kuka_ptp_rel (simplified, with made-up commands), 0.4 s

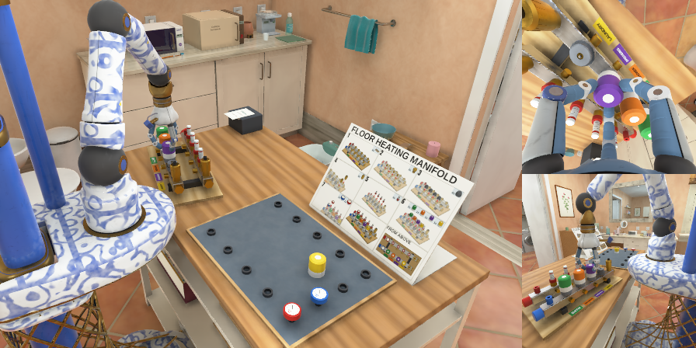R joints -49 20 -1 115 1 44 -48, 331 300 138, 0 0 -100, -9 100 0, 37, tips 0 -27 146, 22 12 146, -24 14 146. Torso joints 593. Base. Camera -97 -944 801, 47 71 -52, 84 -54 1

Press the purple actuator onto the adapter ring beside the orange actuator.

PTP_REL {A1 0.29, A2 1.95, A3 0.14, A4 0.11, A5 0.03, A6 -1.96, A7 -0.18}
GRIP(22.0)
SET_index({index_x -1.0, index_y 0.0, index_z -0.9})
